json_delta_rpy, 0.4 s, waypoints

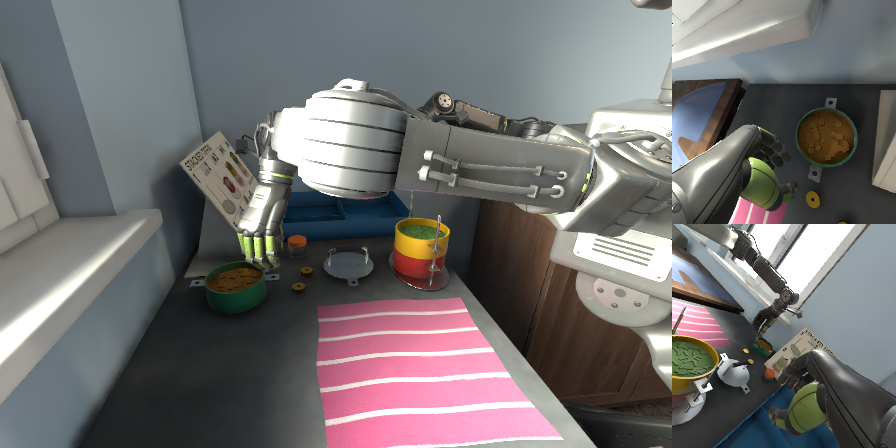R 518 39 203, 4 42 -91, 10 90 42, 34, tips 15 22 125, 21 72 125, 4 72 125, -12 72 122, -28 74 109. L 467 444 114, 6 -26 -96, 26 -93 26, 27, tips 15 -25 124, 21 -68 125, 4 -68 125, -13 -68 122, -28 -71 110. Base. Camera -31 707 420, 69 -59 -41, -65 -76 -1

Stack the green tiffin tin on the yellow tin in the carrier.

{"right": {"position": {"x": -0.1, "y": -0.1, "z": -0.1}, "grip": 0.35, "thumb": {"thumb_x": 0.1, "thumb_y": 0.4, "thumb_z": -0.4}, "index": {"index_x": 0.0, "index_y": -0.8, "index_z": 0.2}, "middle": {"middle_x": 0.0, "middle_y": -0.7, "middle_z": 0.1}, "ring": {"ring_x": 0.0, "ring_y": -0.1, "ring_z": 0.0}, "little": {"little_x": 0.0, "little_y": -0.2, "little_z": 0.0}}, "left": {"position": {"x": 33.3, "y": 95.1, "z": -24.7}, "rotation": {"roll": 1.4, "pitch": 0.3, "yaw": 14.5}, "grip": 0.30, "thumb": {"thumb_x": -0.1, "thumb_y": 0.2, "thumb_z": 0.6}, "index": {"index_x": 0.0, "index_y": -0.8, "index_z": 0.0}, "middle": {"middle_x": 0.1, "middle_y": -1.0, "middle_z": 0.1}, "ring": {"ring_x": 0.0, "ring_y": -0.1, "ring_z": 0.0}, "little": {"little_x": 0.1, "little_y": -0.2, "little_z": 0.0}}}
